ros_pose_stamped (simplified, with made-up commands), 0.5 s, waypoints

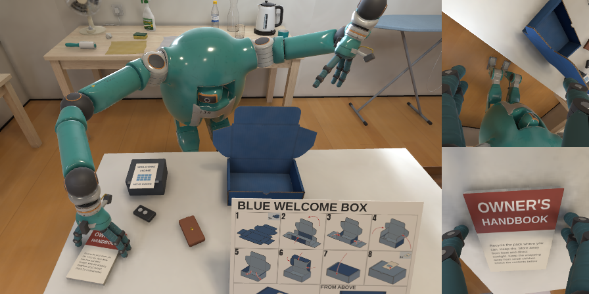R 606 -509 15, 13 -6 -99, 49 87 1, 126, tips 0 -74 145, 12 72 146, -12 72 147. L 469 273 331, -3 -31 -95, 35 -89 28, 126, tips 0 75 146, 12 -74 146, -12 -74 146. Base. Camera 1108 -345 734, -71 28 -64, 35 94 1
right_pose: {position: {x: 0.6055, y: -0.5090, z: 0.0148}, orientation: {x: 0.255, y: 0.964, z: -0.012, w: 0.069}}
right_gripper: {position: 0.1261}
right_thumb: {thumb_x: 0.0000, thumb_y: -0.0736, thumb_z: 0.1450}
right_index: {index_x: 0.0115, index_y: 0.0719, index_z: 0.1461}
right_middle: {middle_x: -0.0115, middle_y: 0.0718, middle_z: 0.1468}
left_pose: {position: {x: 0.4692, y: 0.2731, z: 0.3306}, orientation: {x: 0.972, y: 0.174, z: -0.043, w: 0.151}}
left_gripper: {position: 0.1261}
left_thumb: {thumb_x: 0.0000, thumb_y: 0.0751, thumb_z: 0.1455}
left_index: {index_x: 0.0115, index_y: -0.0735, index_z: 0.1464}
left_middle: {middle_x: -0.0115, middle_y: -0.0740, middle_z: 0.1465}
base: {forward: 0.0000, left: 0.0000, turn_left: 0.000}

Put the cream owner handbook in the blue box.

right_pose: {position: {x: 0.6045, y: -0.5091, z: 0.0138}, orientation: {x: 0.254, y: 0.965, z: -0.007, w: 0.068}}
right_gripper: {position: 0.0907}
right_thumb: {thumb_x: 0.0000, thumb_y: -0.0569, thumb_z: 0.1458}
right_index: {index_x: 0.0115, index_y: 0.0557, index_z: 0.1468}
right_middle: {middle_x: -0.0115, middle_y: 0.0628, middle_z: 0.1471}
left_pose: {position: {x: 0.4701, y: 0.2721, z: 0.3307}, orientation: {x: 0.972, y: 0.174, z: -0.043, w: 0.150}}
left_thumb: {thumb_x: 0.0000, thumb_y: 0.0742, thumb_z: 0.1457}
left_index: {index_x: 0.0115, index_y: -0.0739, index_z: 0.1463}
base: {forward: 0.0001, left: 0.0001, turn_left: 0.000}
